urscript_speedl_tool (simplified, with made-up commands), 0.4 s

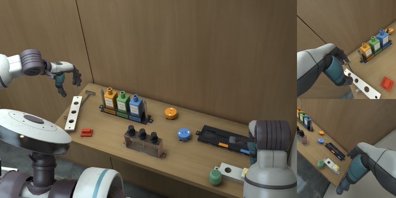R 274 1019 806, 0 100 1, 20 -1 98, 119, tips 21 -14 152, 30 130 154, 6 130 155. L -427 1126 1298, 5 100 2, -54 4 -84, 60, tips 21 -17 153, 34 -98 155, 9 -98 155. Camera 1301, -5 68 73, 100 7 0

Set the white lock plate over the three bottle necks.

right: speedl(in_tool([0.000, 0.000, 0.000, 0.00, 0.00, 0.00]), a=5)
right: rq_move(0)
right: set_thumb([0.000, 0.000, 0.000])
right: set_index([0.000, 0.000, 0.000])
right: set_middle([0.000, 0.000, 0.000])
left: speedl(in_tool([-0.025, 0.019, 0.034, -0.08, 0.06, 0.68]), a=5)
left: rq_move(128)
left: set_thumb([0.000, 0.000, 0.000])
left: set_index([0.000, 0.000, 0.000])
left: set_middle([0.000, 0.000, 0.000])
